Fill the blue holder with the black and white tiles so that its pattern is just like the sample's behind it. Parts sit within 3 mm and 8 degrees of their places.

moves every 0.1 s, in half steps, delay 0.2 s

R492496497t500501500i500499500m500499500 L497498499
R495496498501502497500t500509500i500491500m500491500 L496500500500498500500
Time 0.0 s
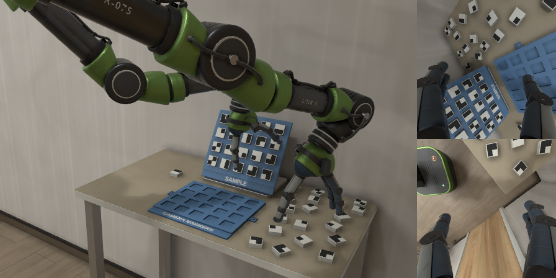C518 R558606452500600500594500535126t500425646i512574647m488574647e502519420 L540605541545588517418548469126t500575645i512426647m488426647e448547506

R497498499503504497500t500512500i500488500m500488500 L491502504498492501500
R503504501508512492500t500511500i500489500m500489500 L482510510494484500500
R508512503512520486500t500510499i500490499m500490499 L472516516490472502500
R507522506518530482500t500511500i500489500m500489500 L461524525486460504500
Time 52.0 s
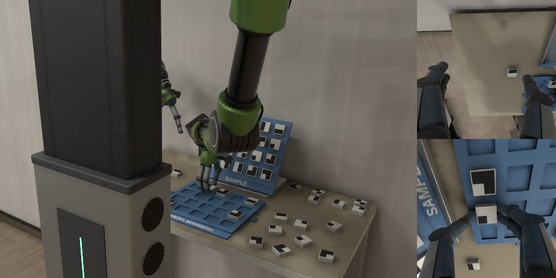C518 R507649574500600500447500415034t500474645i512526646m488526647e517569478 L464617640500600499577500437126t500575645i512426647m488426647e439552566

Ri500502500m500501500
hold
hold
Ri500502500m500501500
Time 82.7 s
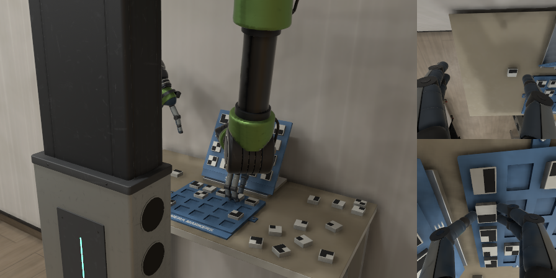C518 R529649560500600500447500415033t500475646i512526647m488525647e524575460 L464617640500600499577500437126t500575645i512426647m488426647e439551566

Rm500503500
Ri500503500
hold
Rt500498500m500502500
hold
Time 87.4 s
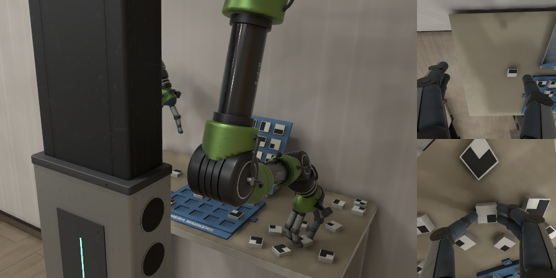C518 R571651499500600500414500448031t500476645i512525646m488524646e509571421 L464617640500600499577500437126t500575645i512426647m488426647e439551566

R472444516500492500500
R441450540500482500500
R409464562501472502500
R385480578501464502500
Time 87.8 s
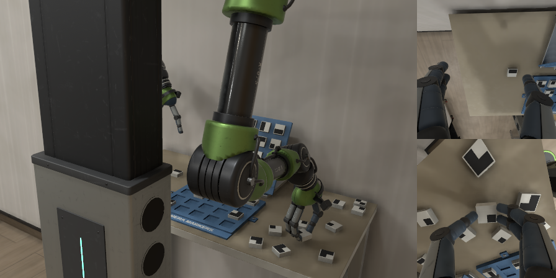C518 R569645500500600499415500447031t500476645i512525646m488524646e509571419 L464617640500600499577500437126t500575645i512426647m488426647e439551566

R371492586501462502500
R368498589501464502500
R364500589501466502500
R365500591501470502500
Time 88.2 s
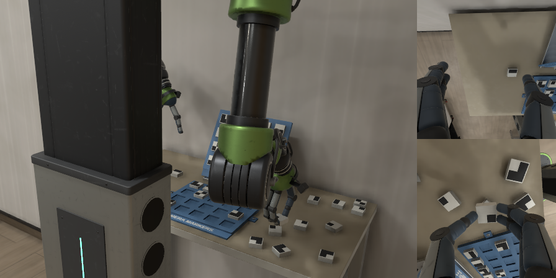C518 R552641512501600500426500433031t500476645i512525646m488524646e518571417 L464617640500600499577500437126t500575645i512426647m488426647e439551566

R367502588501472502500
R380508580501478502500
R398514566501484502500
R429520547
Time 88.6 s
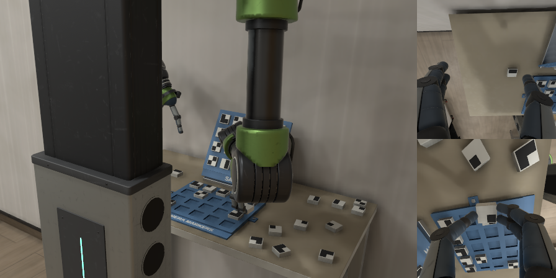C518 R530641527501600500440500420031t500476645i512525646m488524646e526574428 L464617640500600499577500437126t500575645i512426647m488426647e439551566

R457520527501496502500
R480516510
R493508503501498502500
hold
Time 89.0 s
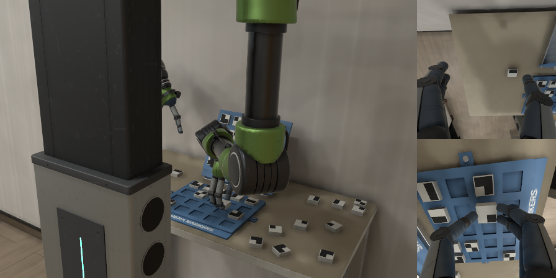C518 R516643536501600500445500416031t500476645i512525646m488524646e526576439 L464617640500600499577500437126t500575645i512426647m488426647e439551566

hold
R501498497501500502500
hold
hold
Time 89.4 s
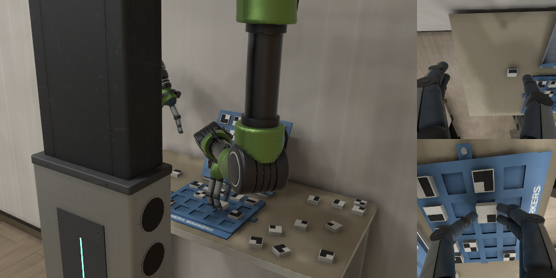C518 R515645537500600500446500416031t500476645i512525646m488524646e526576440 L464617640500600499577500437126t500575645i512426647m488426647e439551566

hold
R499508498500498500500
R499516498
R499522498
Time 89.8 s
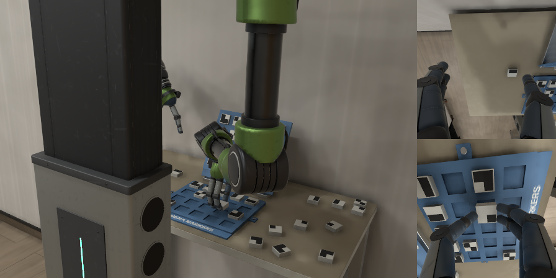C518 R515645537500600500446500416031t500476645i512525646m488524646e526576439 L464617640500600499577500437126t500575645i512426647m488426647e439551566

R499520498
R501516497
R501512497t500506498i500495499m500494499
Rt500502500i500498500m500498500
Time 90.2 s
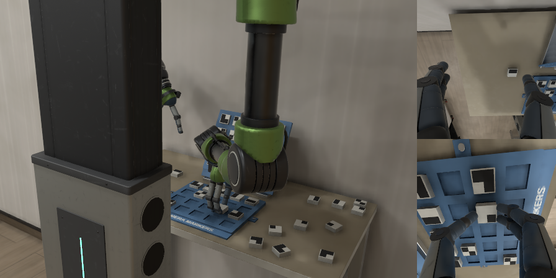C518 R515648537500600500447500415031t500476645i512525646m488524646e526576440 L464617640500600499577500437126t500575645i512426647m488426647e439551566

Rt500499500i500501500m500501500
Rt500498500i500502500m500502500
Rt500497500i500503500m500503500
Rt500498500
hold
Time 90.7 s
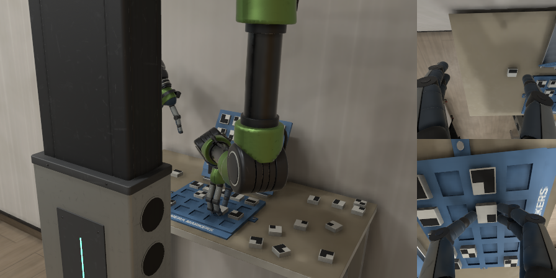C518 R515649537500600500447500415035t500474645i512526647m488526647e526576440 L464617640500600499577500437126t500575645i512426647m488426647e439551566

hold
R501492497t500499500i500502500m500502500
R501482497
R499466498t500498500i500501500m500501500
R502454495i500499500
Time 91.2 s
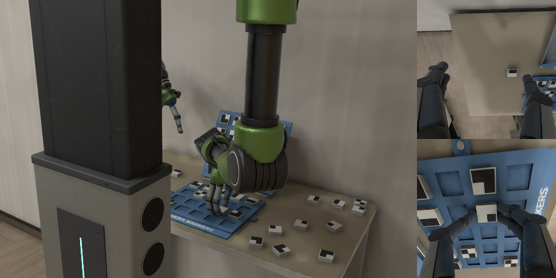C518 R515649537500600500447500415037t500473645i512528646m488527647e526576440 L464617640500600499577500437126t500575645i512426647m488426647e439551566

R518454482500508500500m500499500
R541460463500518500500t500497500i500501500m500501500
R573474437500534500500t500498500
R599486415500546500500
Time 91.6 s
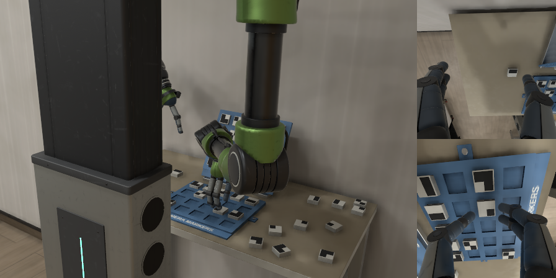C518 R515643537500600500446500416040t500471645i512528646m488528647e526576438 L464617640500600499577500437126t500575645i512426647m488426647e439551566

R619494401499560498500m500501500
R625498394499568498500
R628498391499576498500
R630500390499580498500
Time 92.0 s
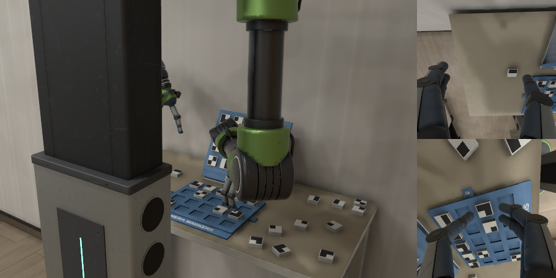C518 R530640525499600500428499431043t500470645i512530647m488529647e527574427 L464617640500600499577500437126t500575645i512426647m488426647e439551566

R630500390499586498500
R630500390498590496500
R630500390498592496500
R629504392498590496500
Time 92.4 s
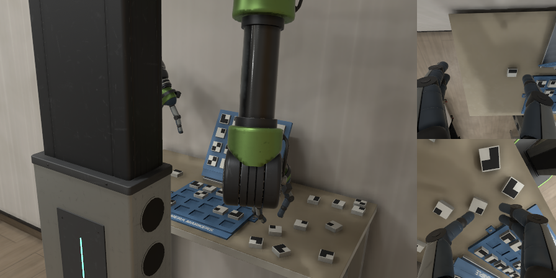C518 R551639507499600500405499470043t500470645i512530647m488529647e520572417 L464617640500600499577500437126t500575645i512426647m488426647e439551566

R615512402499582498500
R596520419499568498500
R567526442499548498500
R542526465497528497500
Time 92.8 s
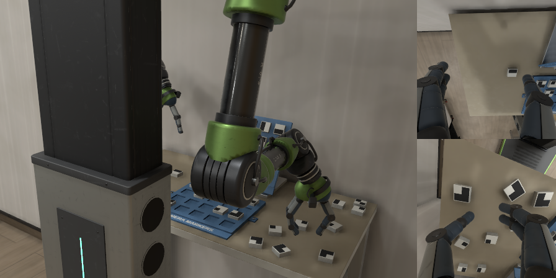C518 R572640489499600501402499521043t500469645i512530647m488529647e509571421 L464617640500600499577500437126t500575645i512426647m488426647e439551566

R521518483
R508510492
hold
hold
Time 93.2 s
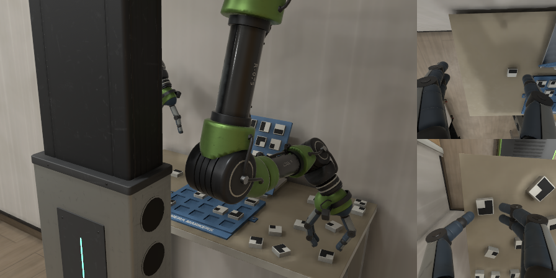C518 R581644482500600500409500542043t500469645i512530647m488529647e508573426 L464617640500600499577500437126t500575645i512426647m488426647e439551566

hold
hold
hold
R500514500503500501500
R500530500
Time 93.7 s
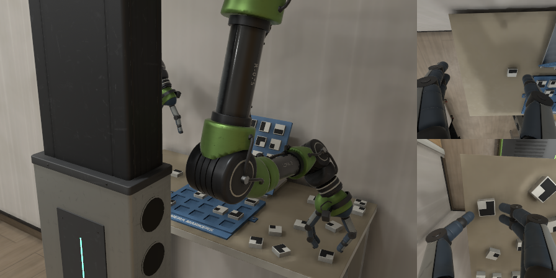C518 R582645481500600499409501542043t500469645i512530647m488529647e508573427 L464617640500600499577500437126t500575645i512426647m488426647e439551566

R500538500
R501536497t500504500i500496500m500496500
R501522497t500507500i500493500m500493500
Rt500503500i500497500m500497500
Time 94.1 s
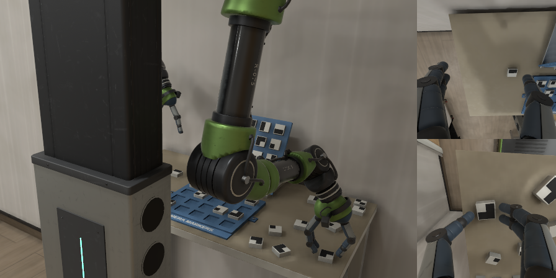C518 R582649482500600500409500542043t500470645i512530647m488529647e508573427 L464617640500600499577500437126t500575645i512426647m488426647e439551566

Rt500502500i500498500m500498500
R499500498
Rt500505499i500496499m500496499
Rt500508498i500494499m500494499
Rt500509497i500493498m500493498
R499498498t500508498
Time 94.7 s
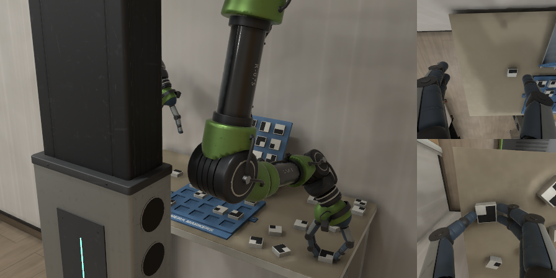C518 R582651482500600500409500542033t500475645i512525646m488525646e509573428 L464617640500600499577500437126t500575645i512426647m488426647e439551566

R499486498m500493498
R499472498500502500500
R494450502500508500500
R484436509502520499500
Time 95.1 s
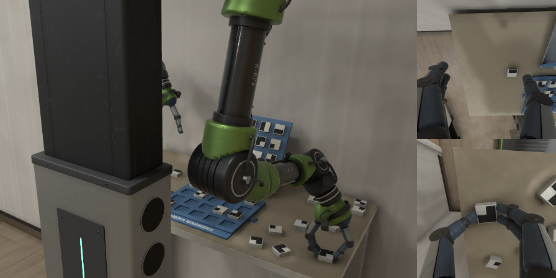C518 R582650482500600500409500542032t500475645i512524646m488524646e509573428 L464617640500600499577500437126t500575645i512426647m488426647e439551566

R463440520507546495500
R443454530513570490500
R427470537525588487500
R419482540534596488500
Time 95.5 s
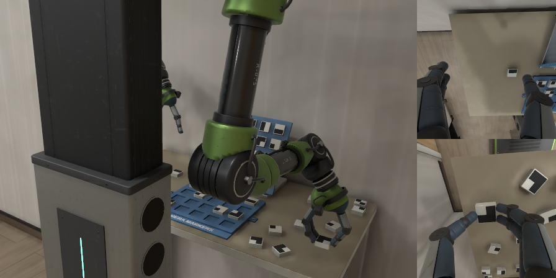C518 R578641484502600502417500556032t500475645i512524646m488524646e509573426 L464617640500600499577500437126t500575645i512426647m488426647e439551566

R417488541543598493500
R417492541546598500500
R416492543545596514500
R414494544541596526500
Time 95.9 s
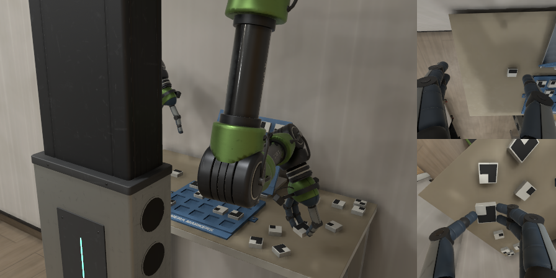C518 R565637492514597518458490590031t500475645i512524646m488524646e513572420 L464617640500600499577500437126t500575645i512426647m488426647e439551566

R415496546537594537500
R415498546531594543500
R416500548524594548500
R417500550515594552500
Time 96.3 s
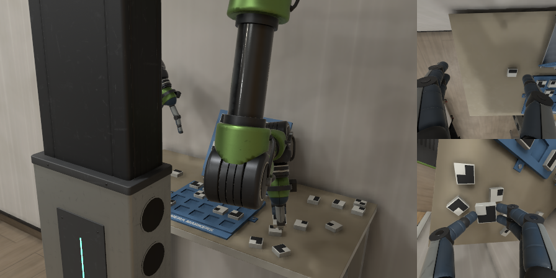C518 R551636500516593532513466593031t500475645i512524646m488524646e515571417 L464617640500600499577500437126t500575645i512426647m488426647e439551566

R419502549504596552500
R420502548495596552500
R420504548487598547500
R422506547478598542500
